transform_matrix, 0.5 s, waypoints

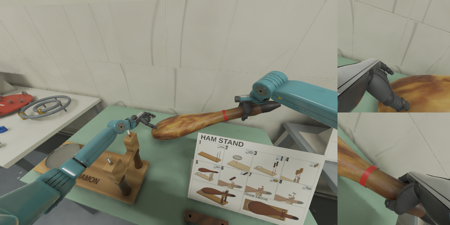R 668 -227 255, -8 -15 -99, 100 -2 -7, 19, tips 19 30 122, 23 70 125, 4 59 122. L 644 234 146, 35 -78 -52, -92 -39 -3, 57, tips 16 2 124, 15 -96 126, 6 -44 72. Base. Head 14 37. Camera 155 22 613, 77 19 -61, 24 -97 0
right matrix: 0.011 0.997 -0.076 0.668 0.989 -0.022 -0.149 -0.227 -0.150 -0.074 -0.986 0.255; gripper: 0.019; thumb: 0.019 0.030 0.122; index: 0.023 0.070 0.125; middle: 0.004 0.059 0.122
left matrix: 0.179 -0.921 0.346 0.644 -0.489 -0.388 -0.781 0.234 0.854 -0.029 -0.520 0.146; gripper: 0.057; thumb: 0.016 0.002 0.124; index: 0.015 -0.096 0.126; middle: 0.006 -0.044 0.072
base: 0.000 0.000 0.000
head: 0.244 0.650

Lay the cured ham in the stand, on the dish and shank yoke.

right matrix: 0.012 0.995 -0.103 0.666 0.991 -0.026 -0.135 -0.233 -0.137 -0.101 -0.985 0.230; gripper: 0.004; thumb: 0.018 0.053 0.114; index: 0.021 0.048 0.119; middle: 0.004 0.058 0.121
left matrix: 0.185 -0.922 0.339 0.640 -0.501 -0.385 -0.775 0.240 0.846 -0.026 -0.533 0.122; gripper: 0.059; thumb: 0.015 0.004 0.125; index: 0.015 -0.097 0.125; middle: 0.006 -0.044 0.074
base: 0.000 0.000 -0.001
head: 0.241 0.650
